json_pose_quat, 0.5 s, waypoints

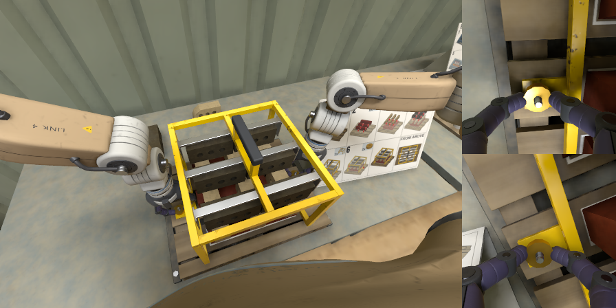R 338 -328 70, 0 7 -100, 40 91 7, 21, tips 0 -19 145, 0 19 147. L 336 52 71, 0 -8 -100, 1 -100 8, 21, tips 0 18 145, 0 -20 146. Base. Camera 87 -24 623, 57 -19 -80, -31 -95 0
{"right": {"position": [0.338, -0.328, 0.070], "rotation": [0.009, -0.204, -0.978, -0.036], "gripper": 0.021, "thumb": [0.000, -0.019, 0.145], "index": [0.000, 0.019, 0.147]}, "left": {"position": [0.336, 0.052, 0.071], "rotation": [0.038, 0.999, 0.006, -0.002], "gripper": 0.021, "thumb": [0.000, 0.018, 0.145], "index": [0.000, -0.020, 0.146]}, "base": [0.000, 0.000, 0.000]}

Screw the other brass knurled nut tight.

{"right": {"position": [0.339, -0.329, 0.070], "rotation": [0.010, -0.212, -0.977, -0.038], "gripper": 0.006, "thumb": [0.000, 0.009, 0.131], "index": [0.000, -0.026, 0.116]}, "left": {"position": [0.336, 0.051, 0.070], "rotation": [0.038, 0.999, 0.005, -0.001], "gripper": 0.006, "thumb": [0.000, -0.009, 0.130], "index": [0.000, 0.024, 0.119]}}
